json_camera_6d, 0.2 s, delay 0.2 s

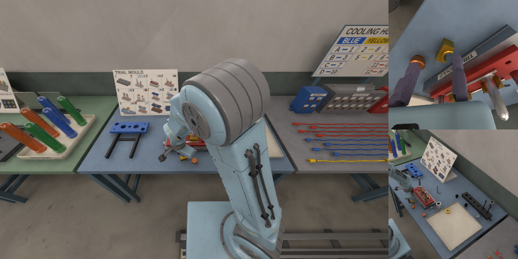R -75 118 646, -4 61 79, -87 -42 28, 52. Base. Head 0 47. Camera 617, 0 -68 -73
{"arm": {"position": [-0.075, 0.118, 0.646], "rotation": [-0.499, 0.678, -0.541, -0.866, -0.416, 0.277], "gripper": 0.052}, "base": [0.000, 0.000, 0.000], "head": [0.000, 0.821]}

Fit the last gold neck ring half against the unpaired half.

{"arm": {"position": [-0.076, 0.123, 0.640], "rotation": [-0.024, 0.829, -0.559, -0.998, -0.050, -0.031], "gripper": 0.052}, "base": [0.000, 0.000, 0.000], "head": [-0.002, 0.821]}
